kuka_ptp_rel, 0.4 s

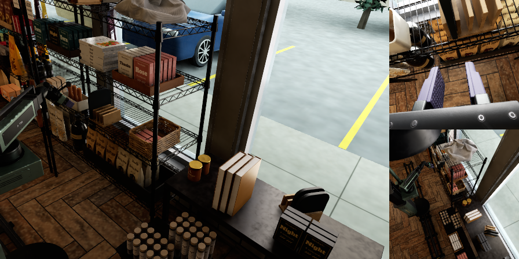R joints -41 40 40 -35 -60 -126, 538 310 164, 70 -4 -71, -6 -100 0, 34. Torso joints 699. Base. Camera -254 -1222 1007, 70 50 -51, 63 -77 10

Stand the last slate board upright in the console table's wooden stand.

PTP_REL {A1 5.96, A2 23.4, A3 23.4, A4 4.87, A5 4.53, A6 -9.23}
SET_torso({t1 1.0})
